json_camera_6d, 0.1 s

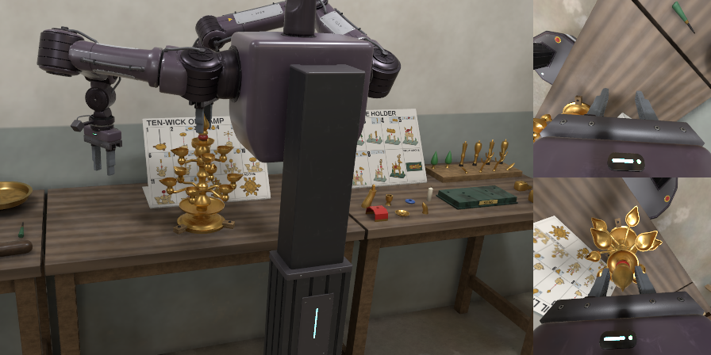R -185 -149 1630, -7 93 35, -30 32 -90, 45. L -467 -26 1596, -6 94 35, -80 -25 54, 48. Base. Camera 1536, 6 -93 -35
{"right": {"position": [-0.185, -0.149, 1.630], "rotation": [0.951, 0.166, -0.262, -0.303, 0.319, -0.898], "gripper": 0.045}, "left": {"position": [-0.467, -0.026, 1.596], "rotation": [-0.591, 0.248, -0.768, -0.805, -0.250, 0.538], "gripper": 0.048}, "base": [0.000, 0.000, 0.000]}

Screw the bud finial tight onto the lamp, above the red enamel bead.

{"right": {"position": [-0.186, -0.149, 1.630], "rotation": [0.983, 0.001, 0.183, 0.171, 0.356, -0.919], "gripper": 0.045}, "left": {"position": [-0.468, -0.026, 1.596], "rotation": [-0.591, 0.249, -0.768, -0.805, -0.250, 0.538], "gripper": 0.048}, "base": [0.000, 0.000, 0.000]}
